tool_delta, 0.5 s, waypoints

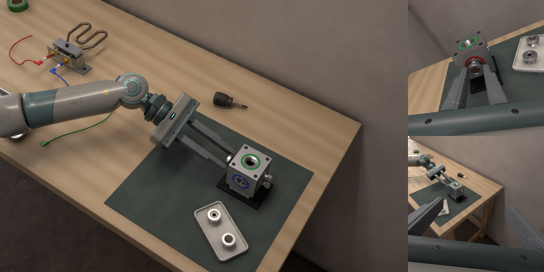R 315 572 185, -12 43 90, 99 6 10, 128. L 93 842 603, 83 35 -43, -53 26 -81, 29. Camera 906, 4 78 62, 100 -5 0

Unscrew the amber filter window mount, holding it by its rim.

R500500500500500500500 L499501501470500426510
